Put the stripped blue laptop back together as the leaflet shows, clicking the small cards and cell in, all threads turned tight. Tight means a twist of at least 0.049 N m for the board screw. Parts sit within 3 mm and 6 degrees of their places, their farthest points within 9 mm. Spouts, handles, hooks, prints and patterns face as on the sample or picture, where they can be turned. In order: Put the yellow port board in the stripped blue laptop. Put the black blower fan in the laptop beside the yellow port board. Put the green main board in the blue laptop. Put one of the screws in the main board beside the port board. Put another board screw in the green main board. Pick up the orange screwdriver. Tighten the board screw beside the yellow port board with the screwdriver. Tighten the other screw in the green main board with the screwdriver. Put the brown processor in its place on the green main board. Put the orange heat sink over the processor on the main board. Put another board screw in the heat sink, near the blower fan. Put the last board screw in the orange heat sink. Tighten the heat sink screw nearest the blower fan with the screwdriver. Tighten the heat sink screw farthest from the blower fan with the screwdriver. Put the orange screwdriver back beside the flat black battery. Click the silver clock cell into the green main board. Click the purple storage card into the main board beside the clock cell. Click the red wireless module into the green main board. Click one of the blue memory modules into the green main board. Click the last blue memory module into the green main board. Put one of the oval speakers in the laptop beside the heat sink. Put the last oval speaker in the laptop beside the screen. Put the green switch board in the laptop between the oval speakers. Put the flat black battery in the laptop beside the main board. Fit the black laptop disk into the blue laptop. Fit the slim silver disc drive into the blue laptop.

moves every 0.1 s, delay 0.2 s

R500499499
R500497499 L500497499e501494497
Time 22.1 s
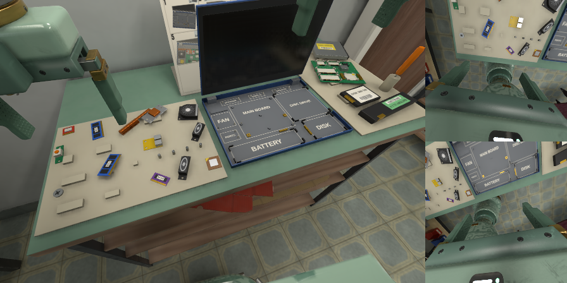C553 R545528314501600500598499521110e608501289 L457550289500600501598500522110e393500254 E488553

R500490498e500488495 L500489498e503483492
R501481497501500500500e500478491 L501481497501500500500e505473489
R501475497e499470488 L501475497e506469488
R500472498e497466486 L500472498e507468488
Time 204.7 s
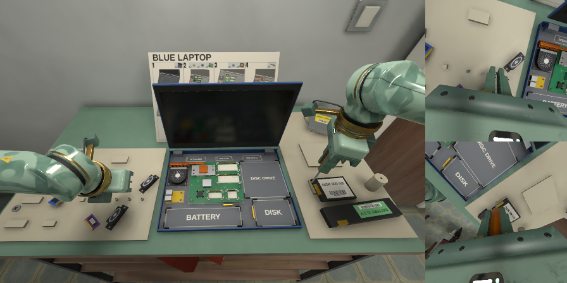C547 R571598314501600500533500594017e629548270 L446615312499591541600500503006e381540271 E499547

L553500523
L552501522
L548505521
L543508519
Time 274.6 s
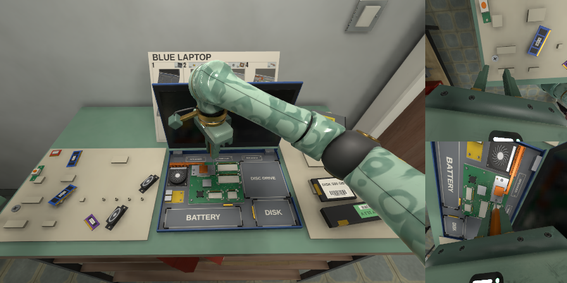C547 R502606329502600501449501586016e566569299 L369611297500600501596501473031e365543225 E499547

R500502500500544500500e503492503
R500502501500554500500
R500502501500555500500
R501502501500555500500e505488503
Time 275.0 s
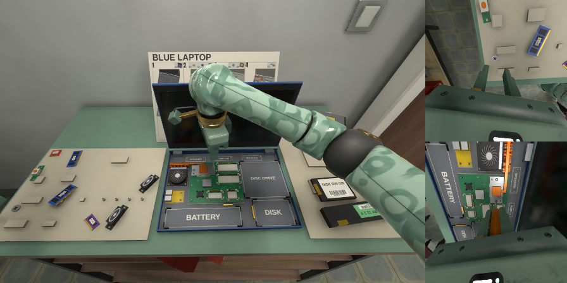C547 R502607329502600500481500598016e566569300 L369611297500600501596501473031e365543225 E499547

R501502500500555500500
R501502500500555499500
R501502500500556499500e504489503
R501502500500556500500
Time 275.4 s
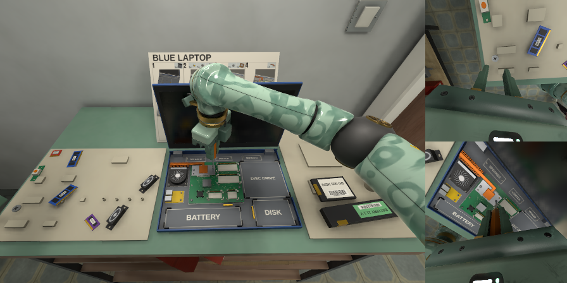C547 R502607330502600500558499581016e568563302 L369611297500600501596501473031e365543226 E499547

R502502500500555500500
R502501500500556500500
R501501500500556500500e503489502
R501501500500555500500
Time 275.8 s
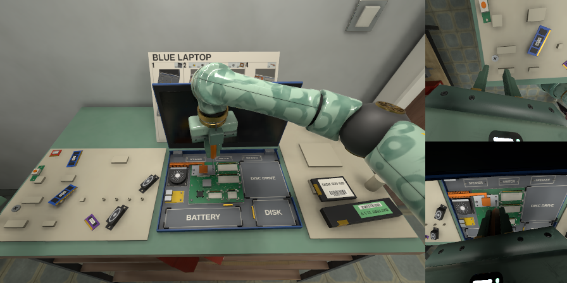C547 R503607330502600500599498512016e570557303 L369611297500600501596501473031e365543225 E499547

R501501499500555500500
R501501499500556500500
R501501499500552500500
R501501499500532500500
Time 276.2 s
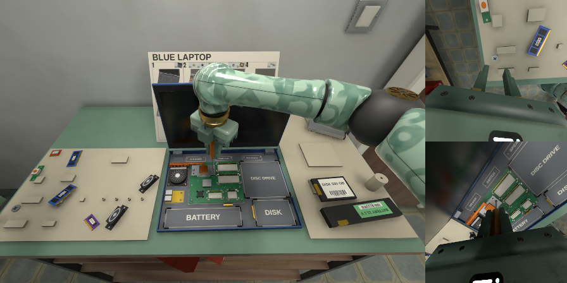C547 R503607330501600500576499435016e571551304 L369611297500600501596501473031e365543225 E499547

R500501500500511500500
hold
hold
R500497500500495500500
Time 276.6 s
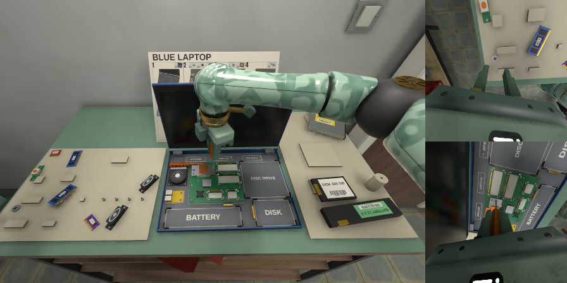C547 R503607330501600500545500411016e572546304 L369611297500600501596501473031e365543225 E499547

R500494500500487500500e500504499
R500494500500470500500
R500498500500455500500
R500500500500448500500
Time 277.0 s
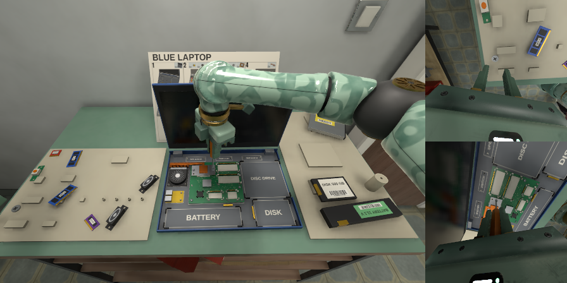C547 R503606330501600500557499418016e572547304 L369611297500600501596501473031e365543225 E499547

R500500500500447500500
R500499500500447500500e497516498
R499499500500446500500
R499500499500447500500
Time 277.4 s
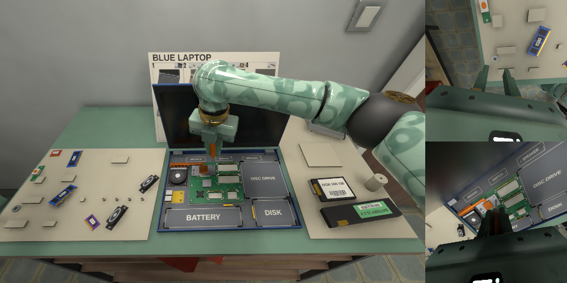C547 R503606330501600499598498481016e571552303 L369611297500600501596501473031e365543225 E499547

R499500499500447500500
R499500499501447500500
R500500499501447500500e496516497
R500499499500447500500
